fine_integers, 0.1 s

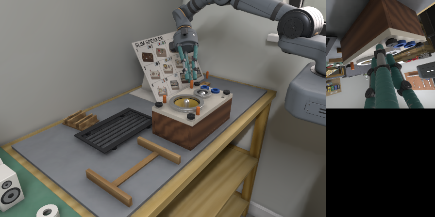R 536 30 153, -51 52 -68, -39 -85 -35, 20. Base. Camera 23 861 524, 55 -70 -47, -79 -62 0
53581,3030,15253,-24806,3618,8708,2022,0,0,0

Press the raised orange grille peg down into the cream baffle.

54382,2312,16553,-25548,4095,7971,2023,0,-4,0
